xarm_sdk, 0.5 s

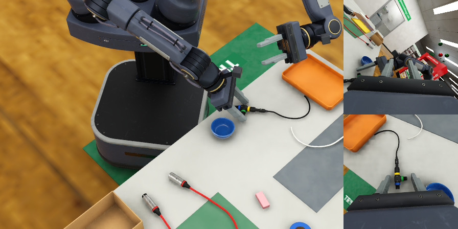R 429 408 17, 2 63 -78, 100 0 2, 57. L 364 450 192, 64 -76 10, -54 -36 76, 40. Camera 1423 428 1284, -59 -14 -79, -18 98 -4
right.set_servo_cartesian([429.2, 408.0, 16.8, 178.8, -39.2, 90.5])
right.set_gripper_position(439)
left.set_servo_cartesian([364.0, 450.4, 192.4, 82.3, -40.1, 45.3])
left.set_gripper_position(308)

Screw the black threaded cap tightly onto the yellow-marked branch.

right.set_servo_cartesian([429.0, 399.2, 55.4, 179.0, -39.2, 90.5])
left.set_servo_cartesian([364.0, 450.4, 192.3, 82.3, -40.1, 45.3])
